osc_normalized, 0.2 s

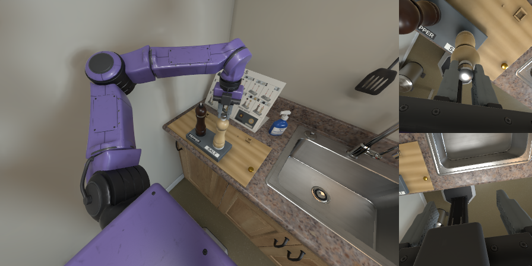R 553 -199 487, 0 0 -100, 0 -100 0, 94. L 481 245 252, 0 0 -100, 42 -91 0, 24. Base. Head 41 49. Camera 109 52 604, 50 43 -75, 66 -75 0

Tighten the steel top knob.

[0.000, 0.000, 0.000, 0.000, 0.000, 0.000, -1.00, -0.002, -0.002, 0.000, 0.000, 0.001, -0.663, 1.00, 0.000, 0.000, 0.000, 0.000, 0.000]
